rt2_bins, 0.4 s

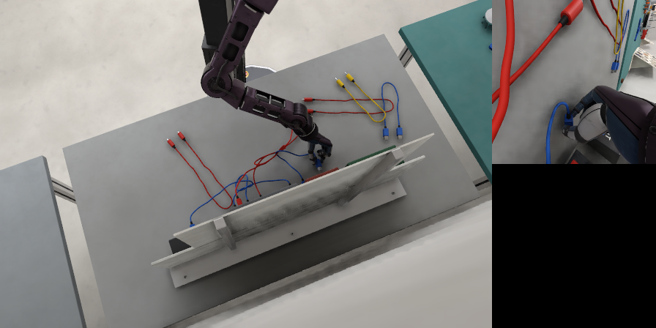R 293 -467 865, 15 -73 -67, 81 47 -34, 8, tips 13 25 104, 13 54 105, 5 36 63, -8 34 56, -17 33 50. Base. Camera 137 -883 2058, -6 29 -95, 99 16 -2

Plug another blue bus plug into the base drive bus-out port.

0 125 126 126 148 95 125 231 128 128 128 128 128 128 128 128 128 128 128 128 128 128 128 128 128 128
